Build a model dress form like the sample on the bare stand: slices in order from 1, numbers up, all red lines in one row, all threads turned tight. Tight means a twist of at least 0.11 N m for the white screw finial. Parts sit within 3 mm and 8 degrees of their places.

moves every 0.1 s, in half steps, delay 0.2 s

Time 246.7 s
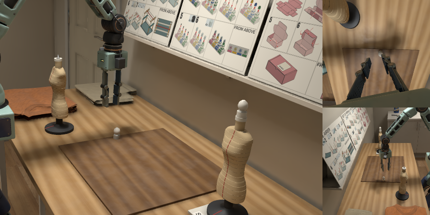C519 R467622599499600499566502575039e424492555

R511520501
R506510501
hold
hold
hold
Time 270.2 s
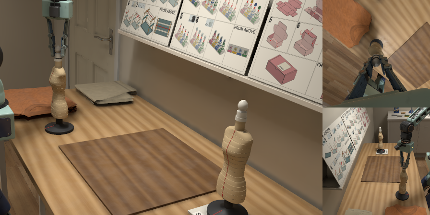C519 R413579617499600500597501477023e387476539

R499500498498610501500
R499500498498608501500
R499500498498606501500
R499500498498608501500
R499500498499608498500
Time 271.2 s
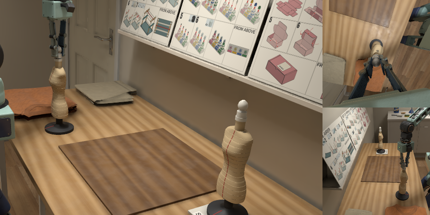C519 R413579616499600500434499425023e386476539

R500500500498596501500
R500500500498574501500
R500500500500550500500
R500500500500532500500
R500500500500518500512
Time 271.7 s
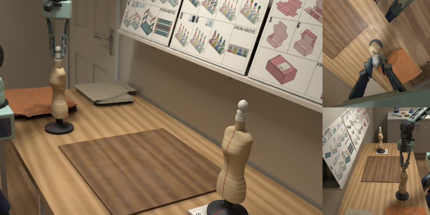C519 R413579616499600500400499499023e386476539

hold
hold
hold
R500498500500486500500
R500498500500460500500
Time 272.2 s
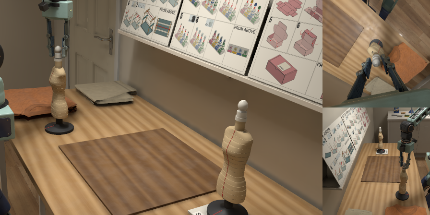C519 R413579616499600500401499510035e386476539

R500500500500430500500
R500502500500408500500
R500500500500396500500
R500500500500394500500
R500500500500392500500
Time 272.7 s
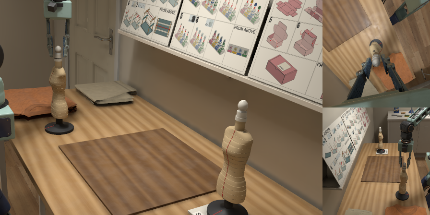C519 R413579616499600500411499454035e386476539

R500500500500392500500
R500500500500392500500
R500500500501394502500
R500500500501394502500
R500500500500390500500
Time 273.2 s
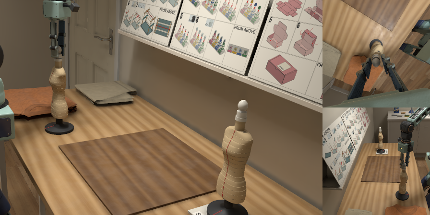C519 R413579616500600500493500400035e387476539

R500500500500392500500
R500500500500394500500
R500500500500392500500
R500500500500392500500
R500500500500392500500
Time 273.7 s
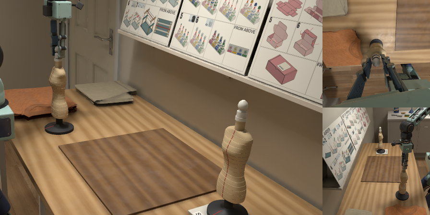C519 R413579616499600500582500443035e387476539

R500500500500392500500
R500500500500392500500
R500500500501392502500
R500500500501392502500
R500500500500392500500
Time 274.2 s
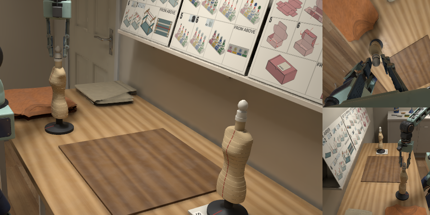C519 R413579617499600499592501540035e387476539

R500500500500392500500
R500500500500392500500
R502500499500394500500
R500500500501390502500
R500500500501392502500
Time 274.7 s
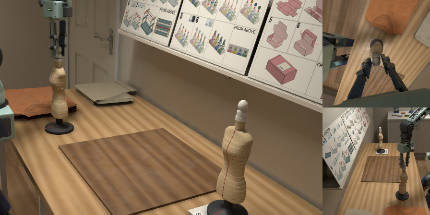C519 R413579616499600499513501599035e388476539

R500500500502392499500
R500500500502406499500
R500500500500426500500
R500500500500450500500
R500500500500468500500
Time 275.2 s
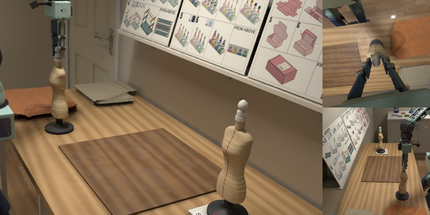C519 R413579616499600500427500568035e388476539

R500500500500484500500
R500500500500494500500
hold
hold
R500500500500500500484
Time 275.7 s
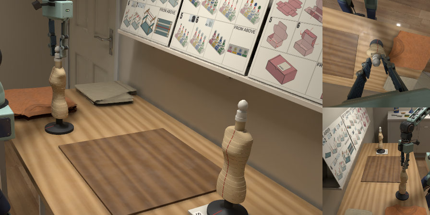C519 R413579616500600499414500551035e388476539

hold
hold
hold
hold
hold
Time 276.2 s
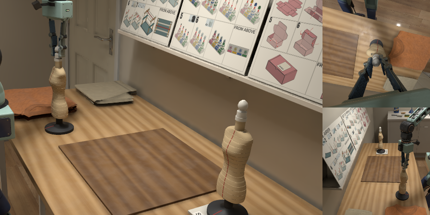C519 R413579616500600499414500551024e388476539

R500500500500516500500
R500500500500542500500
R500500500500570500500
R500500500500590500500
R500500500500604500500
R500500500500608500500
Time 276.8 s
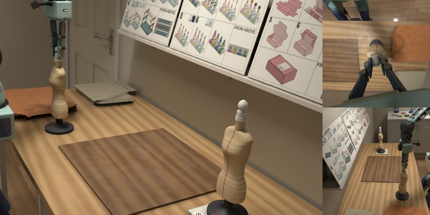C519 R413579616499600500439500579024e388476539

R502500499500608500500
R502500499500608500500
R502500499500608500500
R500500500499608498500
R502500499497608500500
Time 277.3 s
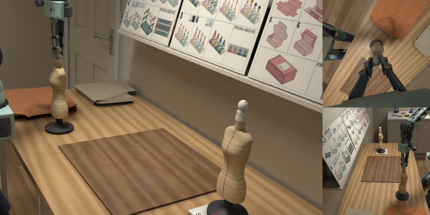C519 R413579617499600500536500593024e388476539

R502500499500608500500
R500500497500608500500
R500500497498610501500
R500500500498606501500
R499500498498606501500
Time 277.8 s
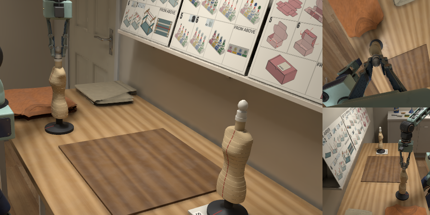C519 R413579617499600500599501517024e387476539

R499500498500608500500
R499500498500610500500
R499500498498606501500
R499500498498606501500
R499500498498608501500
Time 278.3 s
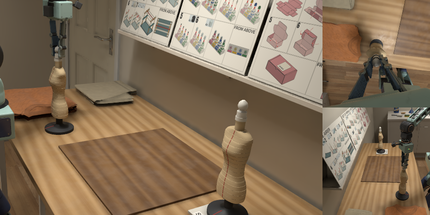C519 R413579617499600500566500425024e387476539

R499500498500610500500
R499500498499608498500
R499500498497608500500
R499500498498608501500
R499500498500608500500
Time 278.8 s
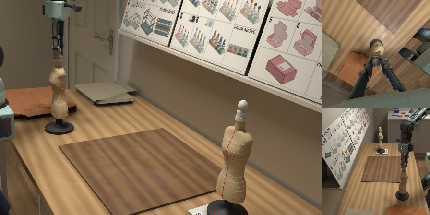C519 R413579616500600500470500404024e386476539

R500500500500606500500
R500500500498608501500
R500500500498594501500
R500500500500574500500
R500500500500550500500
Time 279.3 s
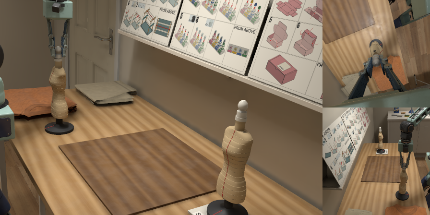C519 R413579616499600500403499474024e386476539

R500500500500532500500
R500500500500518500511
hold
hold
hold
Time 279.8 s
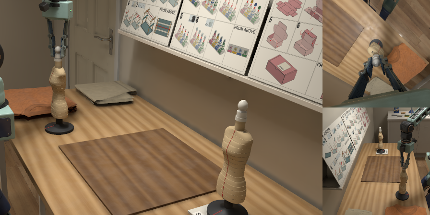C519 R413579616499600500401499510029e386476539

R500500500500484500500
R500500500500458500500
R500500500500430500500
R500500500500408500500
R500500500500396500500
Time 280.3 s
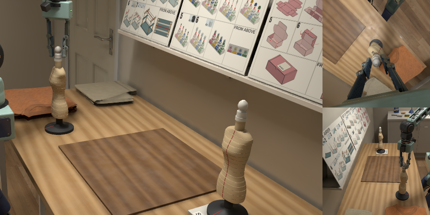C519 R413579616499600500401499488035e386476539

R500500500500394500500
R500500500500394500500
R500500500500394500500
R500500500501392502500
R500500500501392502500
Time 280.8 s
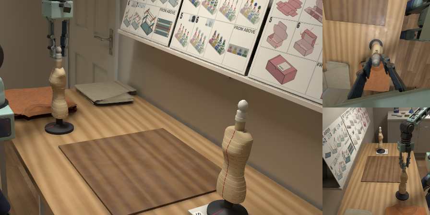C519 R413579616499600499455499411035e386476539

R500500500500394500500
R500500500500392500500
R500500500500392500500
R500500500500392500500
R500500500500392500500
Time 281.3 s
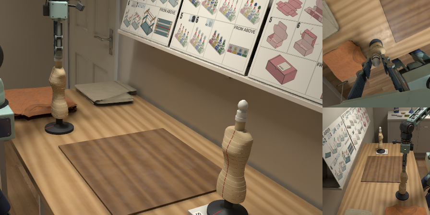C519 R413579616499600499553500415035e387476539

R500500500501392502500
R500500500501392502500
R500500500500390500500
R500500500500398500500
R500500500500408500500
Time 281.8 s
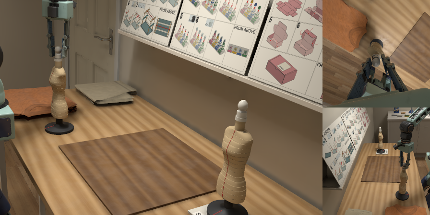C519 R413579616499600500600501501035e387476539

R500500500500420500500
R500500500500436500500
R500500500500456500500
hold
R500500500500496500500
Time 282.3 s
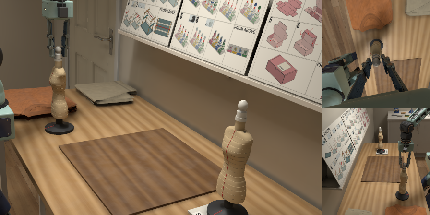C519 R413579616499600499572501570035e388476539

hold
hold
R500500500500500500484
hold
hold
hold
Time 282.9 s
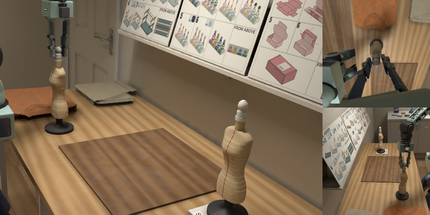C519 R413579616499600499568501573028e388476539

hold
hold
R500500500500516500500
R500500500500542500500
R500500500500570500500
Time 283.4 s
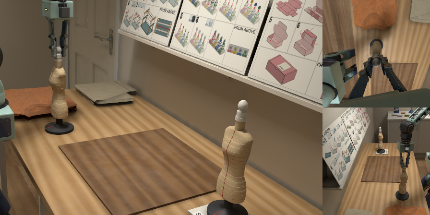C519 R413579616499600499572501570024e388476539

R500500500500592500500
R500500500500602500500
R500500500500606500500
R500500500500608500500
R500500500499608498500
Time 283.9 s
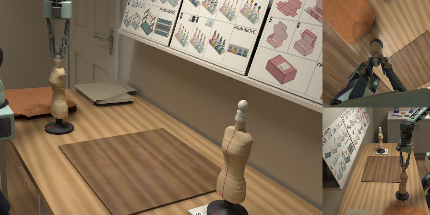C519 R413579616499600500600501492024e387476539

R500500500499608498500
R500500500500608500500
R500500500500588500500
R500500500500552500500
R500500500500526500500
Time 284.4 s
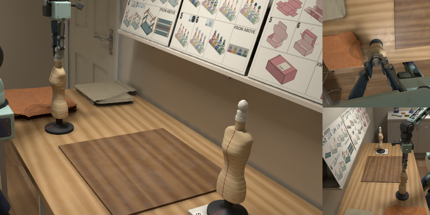C519 R413579616499600500550500414024e387476539

R500500500500518500500
R500500500500516500500
R500500500500518500500
R500500500500526500500
R500500500500538500500
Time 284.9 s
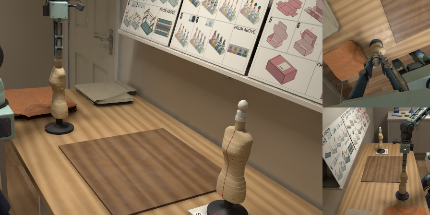C519 R413579616499600500532500405024e387476539

R500500500498548501500
R500500500498552501500
R500500500499552498500
R500500500499554498500
R502500499500554500500
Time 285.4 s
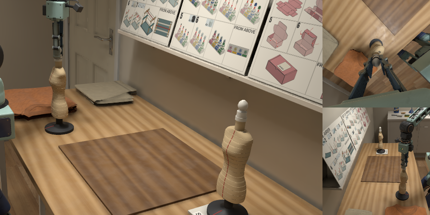C519 R413579617499600500489500401024e387476539

R502500499500552500500
R500500500500482500500
hold
hold
hold
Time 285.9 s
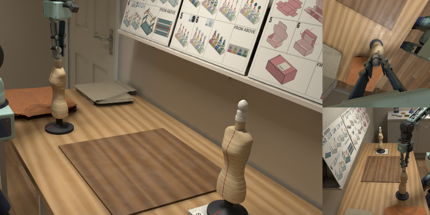C519 R413579616499600500476500403024e386476539

hold
R498500501500520500500
R498500501500542500500
R498500501500546500500
R498500501500542500500
R500500500500536500500
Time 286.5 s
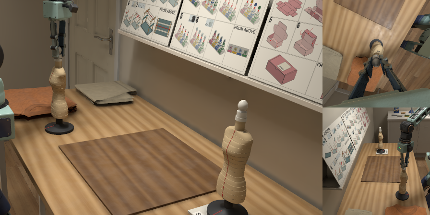C519 R413579616499600500458500409024e386476539

R500500500500528500500
R500500500500518500500
R500500500500510500500
hold
hold
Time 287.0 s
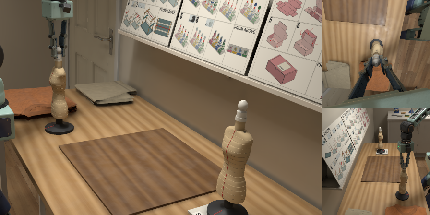C519 R413579617499600500436500423023e386476539

R500500500500502500527
hold
hold
hold
hold
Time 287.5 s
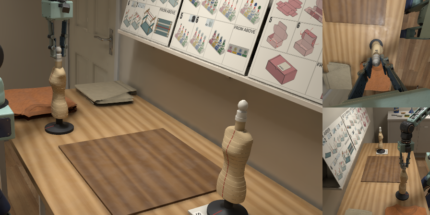C519 R413579617499600500435500424041e386476539

hold
hold
R500494500
R500484500500500500511
R500464497
R500450497
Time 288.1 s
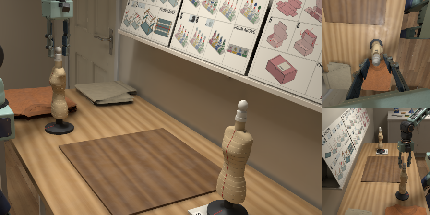C519 R413578617499600500435500424051e386476539

R502466499
R500488500
hold
hold
Re492500506
